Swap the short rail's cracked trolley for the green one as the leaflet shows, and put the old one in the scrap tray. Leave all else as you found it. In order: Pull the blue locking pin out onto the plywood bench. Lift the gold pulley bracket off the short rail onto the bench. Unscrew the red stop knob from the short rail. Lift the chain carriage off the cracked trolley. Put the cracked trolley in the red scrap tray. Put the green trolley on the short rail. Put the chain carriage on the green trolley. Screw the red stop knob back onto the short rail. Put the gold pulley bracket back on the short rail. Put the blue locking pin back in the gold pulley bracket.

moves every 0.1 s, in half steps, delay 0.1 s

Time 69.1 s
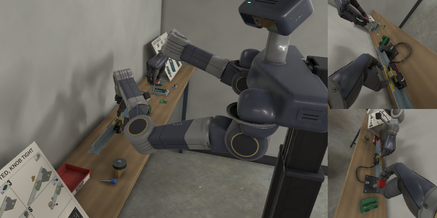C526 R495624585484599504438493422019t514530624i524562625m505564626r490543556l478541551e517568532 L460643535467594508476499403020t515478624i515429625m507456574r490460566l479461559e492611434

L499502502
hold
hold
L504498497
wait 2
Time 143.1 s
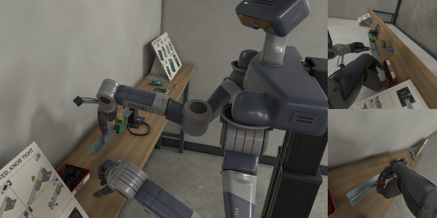C526 R447645498500600500472500596019t516530624i524562625m506564626r490543556l478541551e532604453 L459652421431571517478502403021t515478624i515429625m507456574r490460566l479461559e547646355

R504496502500494500500t502517495i498493498m499492497
R505502503500484500500t501506499i499497500m500497499
R504504502500452500500t500499500i500501500m500501500
R504504502498422499500t499498500i501502500m501502500e531492471
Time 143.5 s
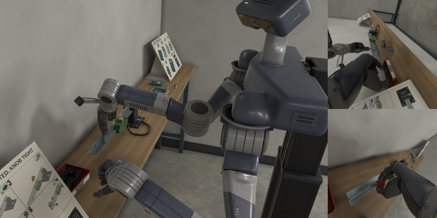C526 R447645498500600500467500594019t517529624i524562625m506564626r490543556l478541551e533605452 L460652421431571517478502403021t515478624i515429625m507456574r490460566l479461559e547646355

R504504502500412500500t499497500i501503500m500504500
R504502502500414500500t499497500i500504500m500504500
R504500502500418500500t499496500i500504500m500504500r500500503l500499503
R504500502500418500500t499498500i499504500r500499504
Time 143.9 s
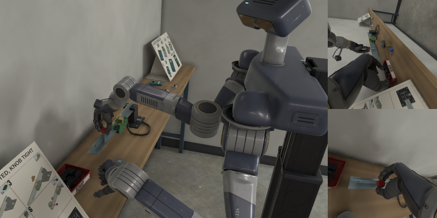C526 R448646498501600500419500558026t516526625i524566625m506568626r490543556l478541551e538601447 L460652421431571517478502403021t515478624i515429625m507456574r490460566l479461559e547646355

R504498502500418500500r500496505l501497504
R504498502499414502500r500498505l501499505
R502500501499406502500r500500504
R502500501500398500500r500501503e437482566
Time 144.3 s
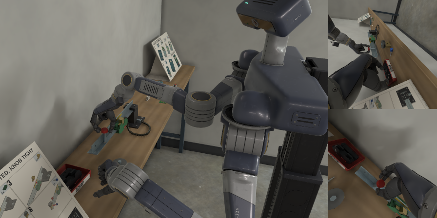C526 R448646499500600500400500491031t515523625i523569625m507570626r490540562l479539557e529594455 L460652421431571517478502403021t515478624i515429625m507456574r490460566l479461559e547646355

R502498501500392500500r500500502l500500502
R504498502498388499500
R505498503498388499500r500499501e443498599
R506500501498392499500t500506500i500495500m500494500r500500501
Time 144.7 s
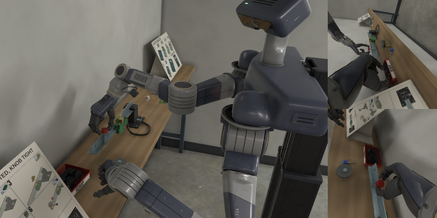C526 R447646499500600501437501422031t515523625i523570625m507570626r490541565l479539559e516592473 L460652421431571517478502403021t515478624i515429625m507456574r490460566l479461559e547647355

R504498500498400499500r500500501
R505500503498410499500t500506500i500495500m500494499
R505500503498436499500t499502499i500499500m500498499
R506500501500470500500t500508498i500497499m500497498r500500499l500500499
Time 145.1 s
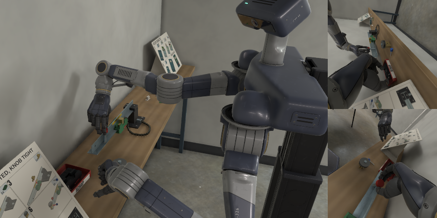C526 R447645499499600500498500400023t516527625i524565626m507564626r490540566l479539560e510594488 L460652421431571517478502403021t515478624i515429625m507456574r490460566l479461559e547647355

R504500500500490500500t500515495i499493497m499494497r500500497l500500497
R504500500500494500500t501520494i499490497m499491497l501500497
R504498500500520500500r500500497e500494484
R504498500500554500500r500500497l501501498
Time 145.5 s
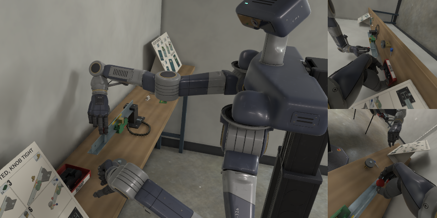C526 R447646499500600500513500401019t516529624i524565625m506563624r490540563l479539557e509594494 L460652421431571517478502403021t515478624i515429625m507456574r490460566l479461559e547647355

R504498500500576500500l501500498
R503500499500592500500t503519494r500500497l500500498e530494414
R503500499500604500500t504519494r500500497l500500498
R503500499502608501500e548498406
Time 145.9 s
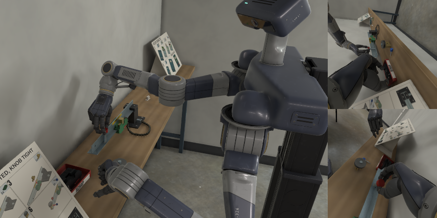C526 R448646499500600500461500408019t514529624i524564625m506562625r490540560l479539555e513593478 L460652421431571517478502403021t515478624i515429625m507456574r490460566l479461559e547646355

R501500498502608501500r500501497l500501498
R501500498500608500500e564508414
R501500498500608500500
R501500498500598500500t505519494r499501499l500501499e560506439
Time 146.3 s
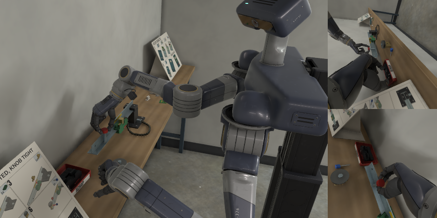C526 R448646499500600500406500465019t514529624i524564625m506562625r490541557l479540552e525593458 L460652421431571517478502403021t515478624i515429625m507456574r490460566l479461559e547647355

R501500498502588501500
R500500500503584499500e536522471
R500500500503582499500t505519494i498491497r500502499
R498500499502582501500
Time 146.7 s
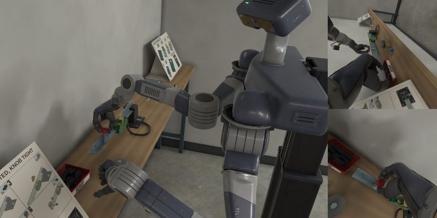C526 R448646499501600500405501533019t514530624i524564625m506562625r490542556l478541551e536596448 L460652421431571517478502403021t515478624i515429625m507456574r490460566l479461559e547646355

R498500499502584501500
R498500499500588500500e480528521
R500500500500582500500
R499498502502562501500
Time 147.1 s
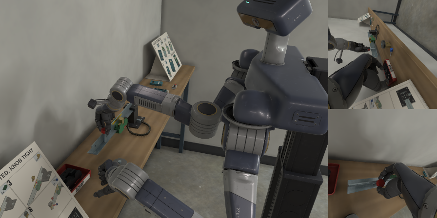C526 R448646498500600500449501586019t514530624i524564625m506562625r490543556l478541551e535604451 L460652421431571517478502403021t515478624i515429625m507456574r490460566l479461559e547646355

R499498502502540501500
R499498502500518500500e484492512
R499498502500506500500
hold
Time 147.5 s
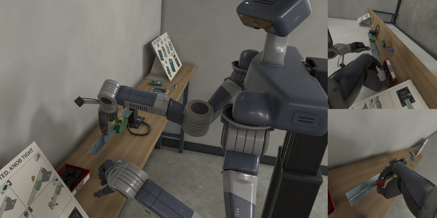C526 R448646498500600500472500596019t514530624i524564625m506562625r490543556l478541551e532604453 L460652421431571517478502403021t515478624i515429625m507456574r490460566l479461559e547646355

hold
R499498502500492500500t504512497i499494498m500496498
R499498502500482500500t501502500i500499500m500499500
R499500502500452500500t500499500i500501500m500501500
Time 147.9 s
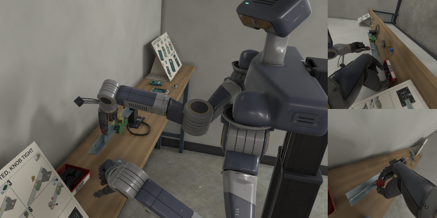C526 R448646498500600500471500596019t515529624i524564625m506562625r490543556l478541551e532604453 L460652421431571517478502403021t515478624i515429625m507456574r490460566l479461559e547647355

R498500499500420500500t499498500i500502500m500503500e531490471
R500500500500410500500t499497500i500504500m500504500
R504498502499414502500i500504500m500503500e509462487
R504498502500418500500t500498500i500502500m500502500
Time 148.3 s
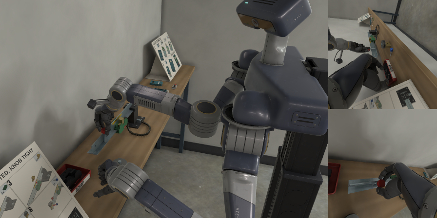C526 R448646498501600500429501570025t514526625i524566625m505566625r490543556l478541551e537601448 L460652421431571517478502403021t515478624i515429625m507456574r490460566l479461559e547646355

R504498502502418501500t500498500m500503500r500499502l500499502
R503498504501418503500t501499500i500501500r500498506l500499503
R503498504499414502500m501502500r500498504
R502498501500406500500r500497504l501499505
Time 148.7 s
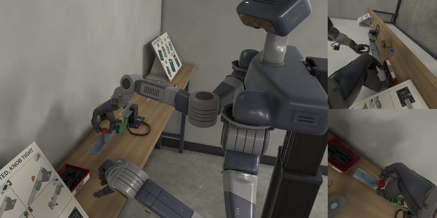C526 R448646498500600500400500509030t515524625i524569625m505569625r490542559l478540554e532592452 L460652421431571517478502403021t515478624i515429625m507456574r490460566l479461559e547646355

R502498501500396500500r500498504e436488568
R502500501500392500500l501499504
R504500502498390499500l500500502e438494591
R505500503498388499500r500500502
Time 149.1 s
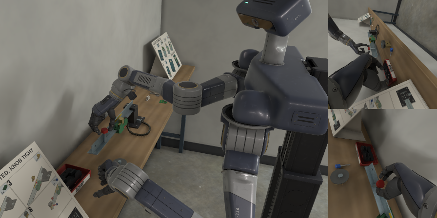C526 R447646498500600501422500437031t515524625i524570625m506570625r490539564l479539558e519590468 L460652421431571517478502403021t515478624i515429625m507456574r490460566l479461559e547646355

R505498503498390499500t500506500i500496500m500495500r500501502l500500501
R505498503498400499500e461508599
R505500503499410497500t500506500m500495500
R506498501500436500500t500500499i500496500m500496500
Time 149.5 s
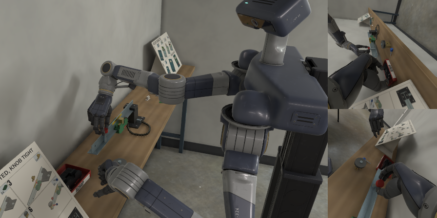C526 R447646498499600500481500402025t515527625i524567625m506566625r490540566l479539559e511591483 L460652421431571517478502403021t515478624i515429625m507456574r490460566l479461559e547647355

R506500501500470500500i500496500m500497500
R504500500500488500500t500506499i500499500
R505500503500494500500t501516497i499497499m500496498r500500498l500500498
R505500503500520500500t502523494i499494498m500493497r500500497l501500497
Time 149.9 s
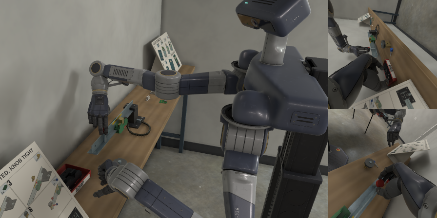C526 R447646498500600500513500401022t515527625i524565625m506563625r490540566l479539560e509592493 L460652421431571518478503403021t515478624i515429625m507456574r490460566l479461559e547647355

R504500502498556499500t502522493i499492497m499492496e512492443
R503498499500578500500i498490497m499490496r500500497l501501497
R504500497500592500500i498490497r500500497
R502500496500602500500l500500498e541492406
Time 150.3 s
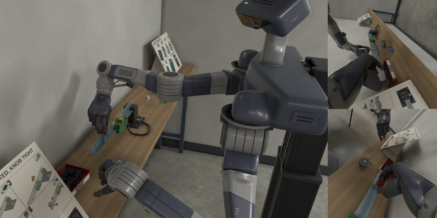C526 R448646499500600500479500402019t515531624i524565625m506563625r490540563l479539556e511591483 L460652422431571517478502403021t515478624i515429625m507456574r490460566l479461559e547647355

R502500496500608500500r500500497l500500498
R501500498500610500500e559498407
R501500498502610501500t504521493r500501497l500501498
R501500498502608501500e566514422
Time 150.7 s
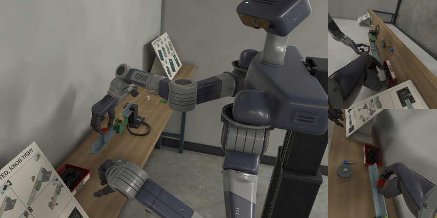C526 R448646499500600500411500455019t514530624i524564625m506563625r490540559l479540553e525591458 L460652421431571517478502403021t515478624i515429625m507456574r490460566l479461559e547646355

R501500498500598500500e558506438
R500500500500588500500r500501498l500501498
R500500500502582501500e537526470
R500500500502580501500
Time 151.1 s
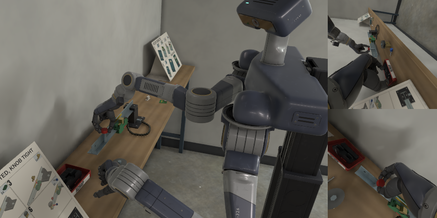C526 R448646499501600499401501517018t514530624i524564625m506563625r490541557l479541552e534592450 L460652421431571517478502403021t515478624i515429625m507456574r490460566l479461559e547647355

R500500500502582501500r499502499
R498500499502584501500
R498500499502588501500
R499500502502584501500
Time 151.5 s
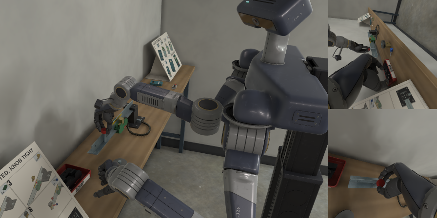C526 R448646498501600500429501570018t514530624i524564625m505563625r490543556l478542551e538601448 L460652421431571517478502403021t515478624i515429625m507456574r490460566l479461559e547646355

R499498502502566501500
R501498503502544501500
Rt506521493
R501498503500506500500
